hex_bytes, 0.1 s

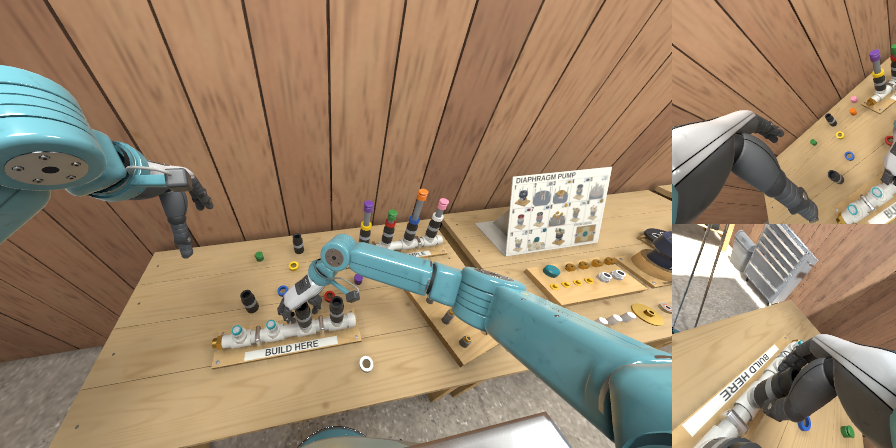R -85 574 272, 1 100 1, -95 1 -32, 44, tips 15 17 124, 22 77 125, 4 76 125. L -239 262 281, 0 100 0, 17 0 -98, 96, tips 15 12 123, 21 -106 124, 4 -106 125. Base. Camera 701, 0 68 73, 100 0 0

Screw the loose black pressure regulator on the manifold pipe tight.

7FA7F77FD7F881159988E800800800800800800800800800800800800800800800000800800800800800800800800800800800800
